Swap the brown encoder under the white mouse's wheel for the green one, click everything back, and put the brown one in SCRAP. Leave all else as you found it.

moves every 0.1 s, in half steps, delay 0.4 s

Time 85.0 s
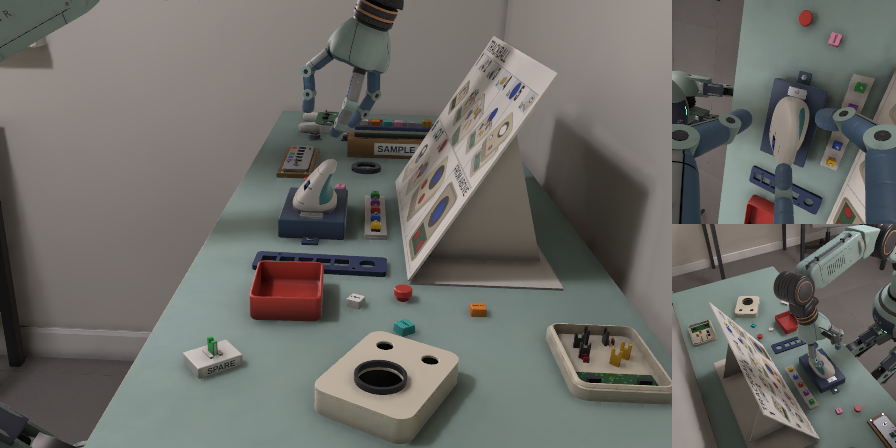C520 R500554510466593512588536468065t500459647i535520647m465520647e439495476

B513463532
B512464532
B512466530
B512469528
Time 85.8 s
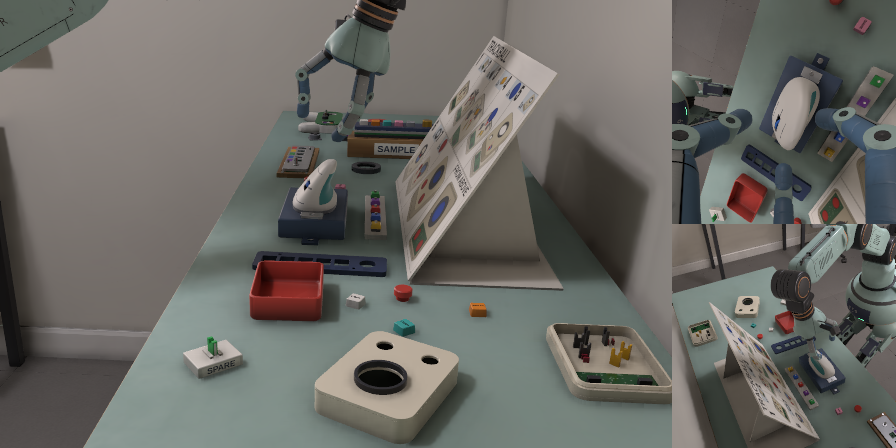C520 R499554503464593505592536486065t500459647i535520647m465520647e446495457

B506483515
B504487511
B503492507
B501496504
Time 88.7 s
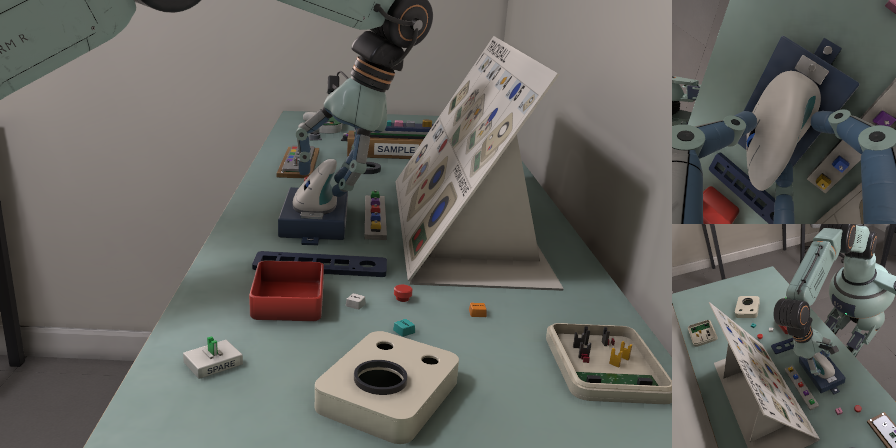C520 R499575502464593502593536495054t500465647i530517647m470518647e452500452

Rt500501500i495497500m505497500
Rt500499500i495497500m505497500
Ri495497500m505497500
Ri495497500m505497500
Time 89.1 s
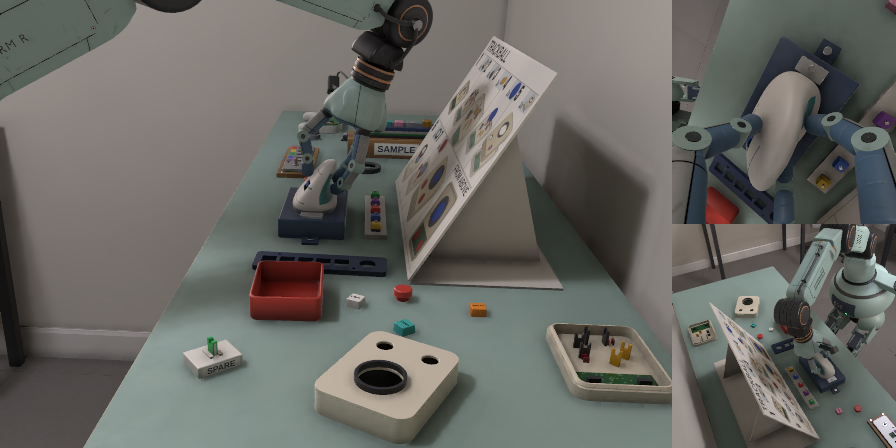C520 R499575502464593502593536495042t500470647i524514647m476514647e452500452

Ri495497500m501499500
Rt500512496i487492493m513492493
Rt500524490i475485483m525485483
Rt500532484i468479473m533479473
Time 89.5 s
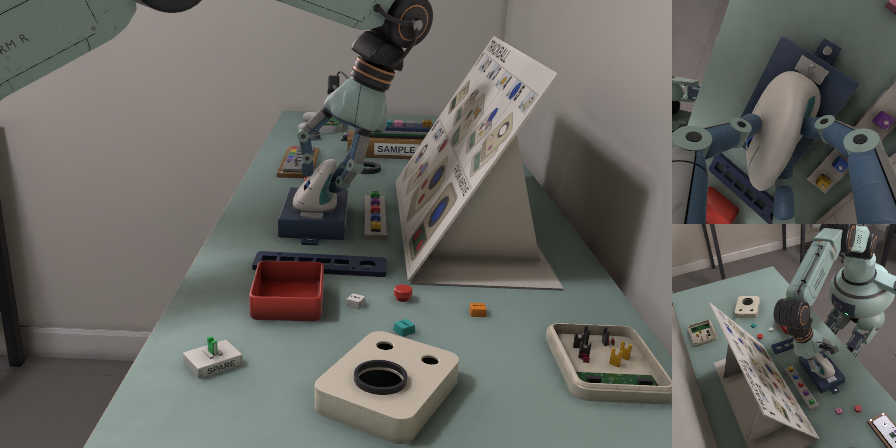C520 R499575502464593502593536495035t500469647i520512647m480512647e452500452

Ri476480479m525480479
Ri479481481m521481481
hold
hold
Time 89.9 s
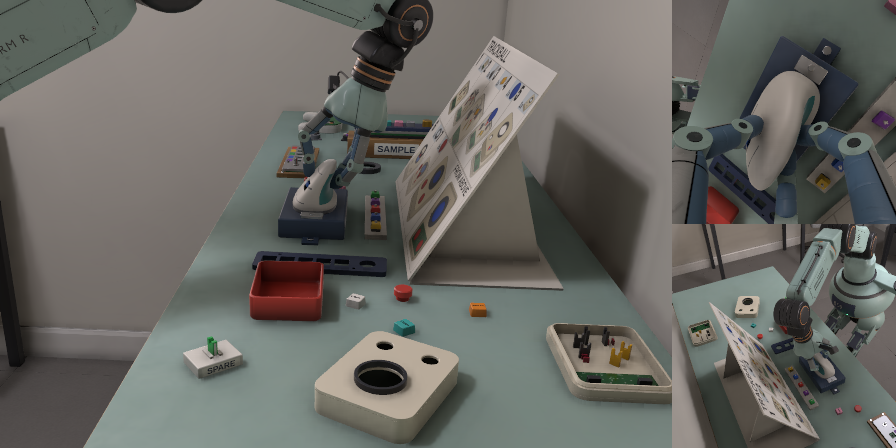C520 R499575502464593502593536495019t500471646i506510642m494510641e452500452

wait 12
R500496500
R500490500
R500486500
R500480498
R500474498t500528486
R500480500
R500492502
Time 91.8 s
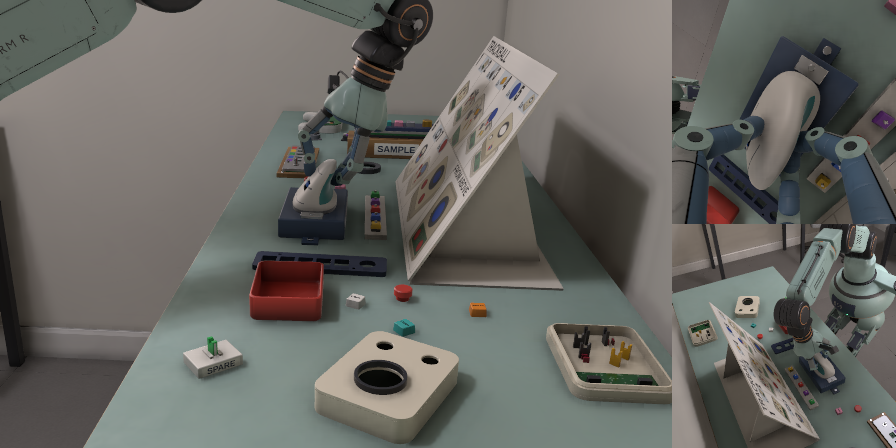C520 R499575502464593501593536495018t500472646i505511642m495511642e452500452

hold
hold
R500494498t500525488i481481482m518481483
R500486500t500522490i485483486m515483487
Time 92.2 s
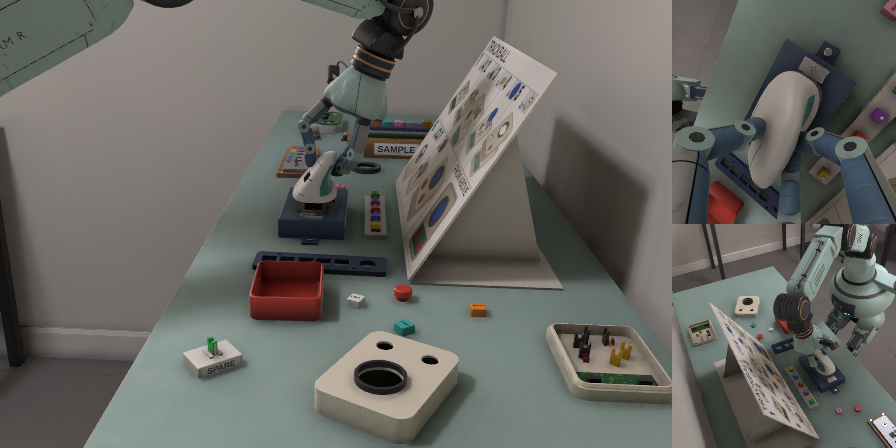C520 R499571502464593502593536495018t500474645i505511642m495511642e451499452

R500478500t500520492i487485489m512485490
R498470500t500518493i489486491m510486491
R497456506t500517493i491487491m509487492
R490446517t500517494i492488493m508488493
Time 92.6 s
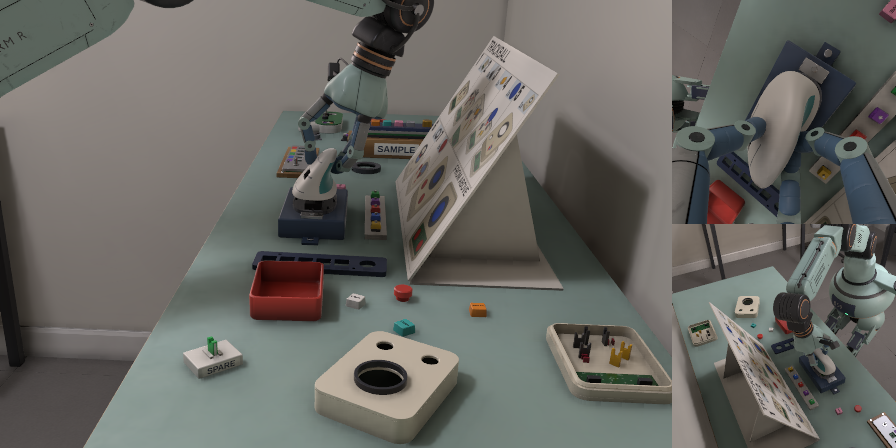C520 R499569502464593502593536495018t500474645i505511642m495511642e451499451

R472448546t500516494m507488493
R453460577i493489494m507489494
R442482594t500516494
R440508594m506489494
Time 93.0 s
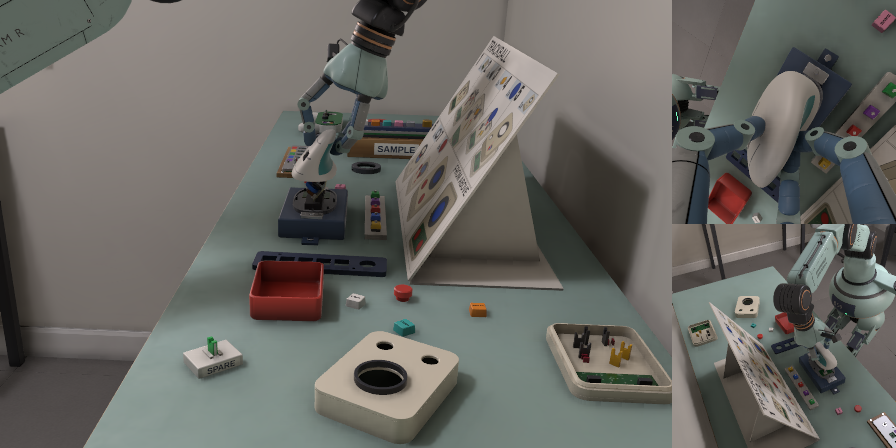C520 R498560503464593502593536495018t500473646i506510642m495510642e450498452

R444542584
R449568573i494490494
R462574551t500516494
R474570536m506490495
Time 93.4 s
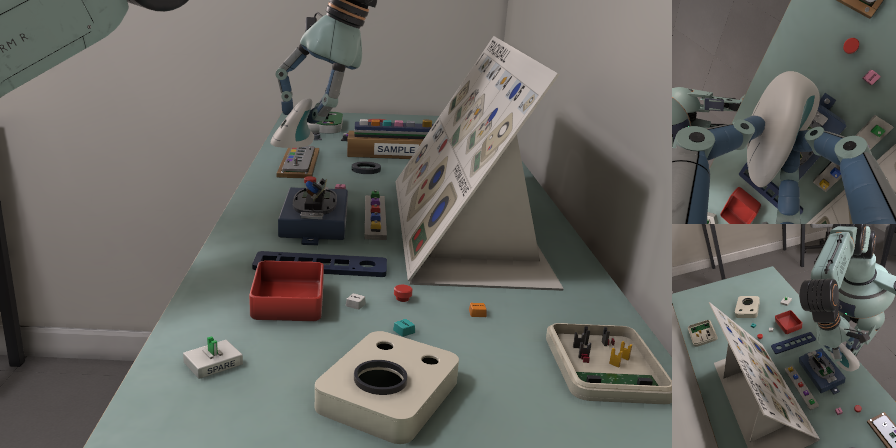C520 R487556522464593501593536495018t500472646i506510642m494510642e446502462

R488556518
R495544507
R500524500t500515494
hold
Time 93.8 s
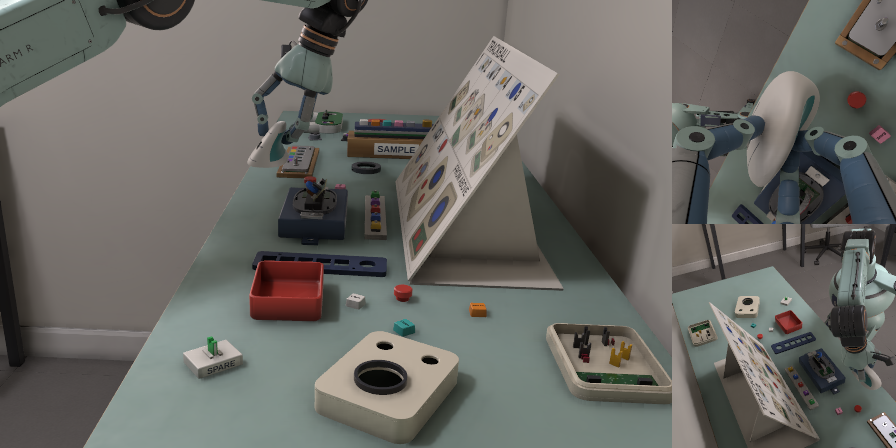C520 R478571534464593501593536495018t500472646i506510642m494510642e443507469

hold
hold
R502514502502502502500
R502526502
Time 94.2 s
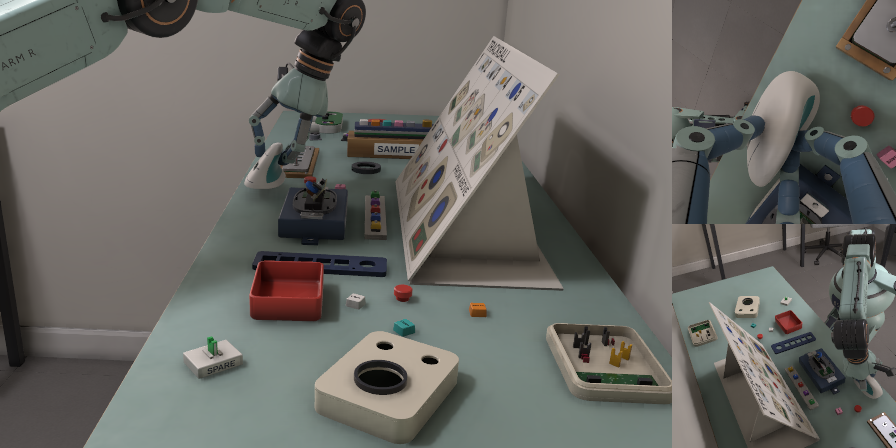C520 R477577535464593501593536495018t500472646i506510642m494510642e443508469

R502528500502502502500
R502524498
R502518498500500502500
R500512500
